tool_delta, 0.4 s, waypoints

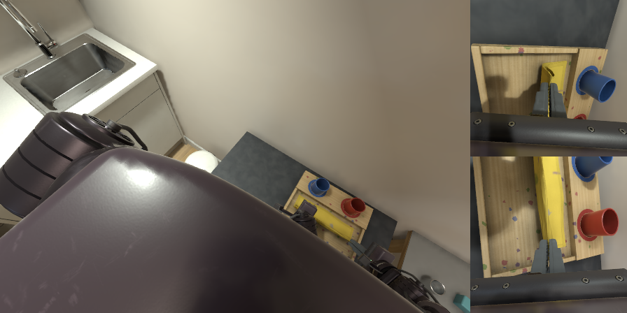R 428 757 33, -4 80 60, 50 -50 70, 2. L 257 761 154, 29 86 42, 50 -50 71, 2. Base. Camera 841, 0 89 46, 100 0 0

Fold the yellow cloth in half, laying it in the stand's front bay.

R495456511500500500498 L500456511500500500498 B500500500
